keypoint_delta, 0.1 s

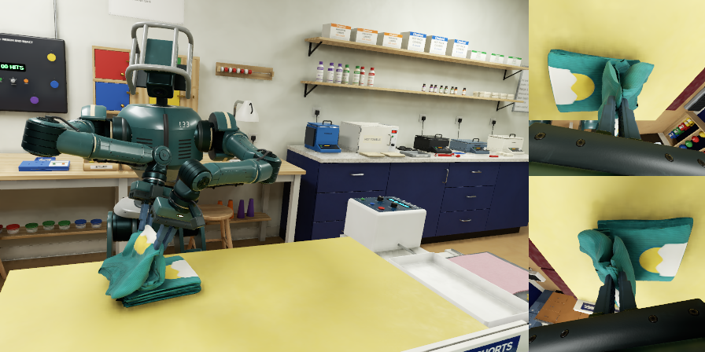R -300 416 1004, -3 87 -49, 80 31 51, 8. L -228 414 892, -39 92 7, -81 -31 -50, 7. Base. Camera 1368, 2 23 97, 100 -8 0

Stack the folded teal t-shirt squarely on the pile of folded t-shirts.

R513513507498499500491497495 L513514507498499500491497495 B500500500
